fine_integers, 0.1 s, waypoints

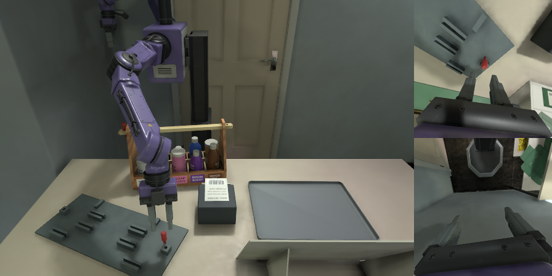R 345 -48 421, 0 0 -100, -13 99 0, 94. L -43 870 101, -5 29 -96, -99 -16 0, 33. Base. Camera -180 1357 640, 2 -87 -49, -100 -2 -1
34514,-4764,42108,-2112,31311,44,9400,-4303,87020,10081,-22361,19007,3338,3300,0,0,0

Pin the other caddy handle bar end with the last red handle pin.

34537,-4807,42059,-2112,31309,43,9400,-4295,87009,8097,-22367,18997,3334,3300,-8,0,-1
